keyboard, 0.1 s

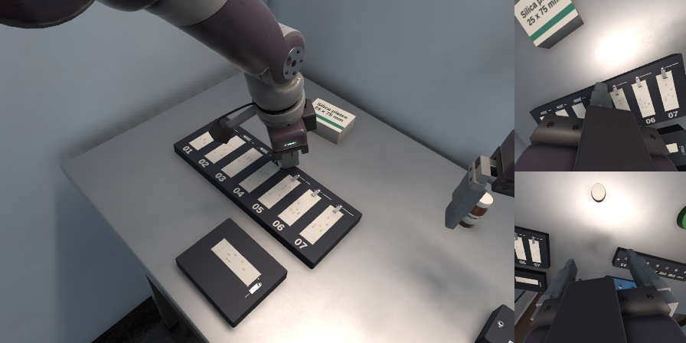R 293 351 229, 0 100 0, 94 0 -34, 94. L 68 439 415, 21 96 16, 20 12 -97, 0. Camera 476, 3 75 66, 100 -3 0

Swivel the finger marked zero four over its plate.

L> a4 w1
